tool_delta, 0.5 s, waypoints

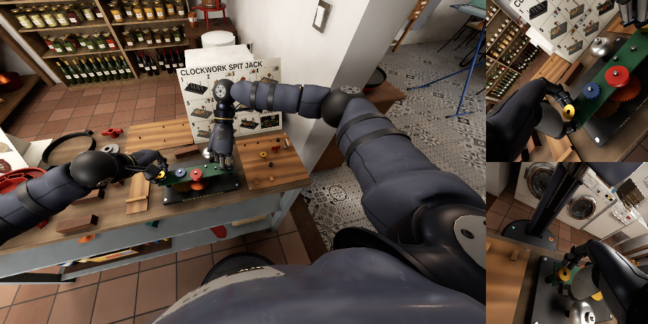R -51 478 341, -1 100 -1, -12 -1 -99, 30, tips 14 24 124, 24 70 126, 6 70 125, -10 40 66, -21 39 60. L -274 479 288, 0 100 0, -6 0 -100, 31, tips 15 -23 125, 24 -69 126, 6 -70 125, -10 -40 66, -21 -39 60. Base. Camera 1403, 0 82 58, 100 0 0

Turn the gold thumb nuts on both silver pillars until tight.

R500500500501501439477t501514498i499491499m500491499r500500498l500500498 L500500499500500444476t501485497i499510499m500508499r500500498l500500498 B500500500
